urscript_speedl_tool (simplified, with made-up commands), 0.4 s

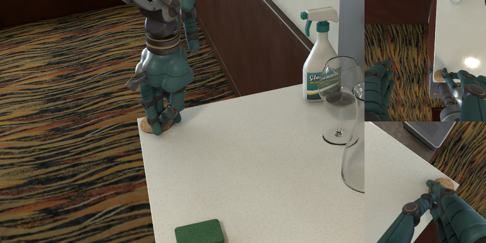R -140 728 1104, -9 99 10, -67 -14 73, 0, tips 0 25 229, 37 16 249, 0 49 253, -37 15 248. L -68 542 1286, 0 100 0, 16 0 -99, 202, tips 0 120 232, 37 -117 234, 0 -117 234, -37 -117 234. Camera 770, -8 55 83, 99 14 0

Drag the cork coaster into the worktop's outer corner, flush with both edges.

right: speedl(in_tool([0.001, -0.050, -0.107, 0.00, 0.00, 0.00]), a=5)
right: rq_move(255)
right: set_thumb([0.000, 0.000, 0.000])
right: set_index([0.000, -0.011, -0.001])
right: set_middle([0.000, 0.000, 0.000])
right: set_ring([0.000, 0.000, 0.000])
left: speedl(in_tool([0.000, 0.001, 0.000, 0.00, 0.00, 0.00]), a=5)
left: rq_move(0)
left: set_thumb([0.000, 0.000, 0.000])
left: set_index([0.000, 0.000, 0.000])
left: set_middle([0.000, 0.000, 0.000])
left: set_ring([0.000, 0.000, 0.000])
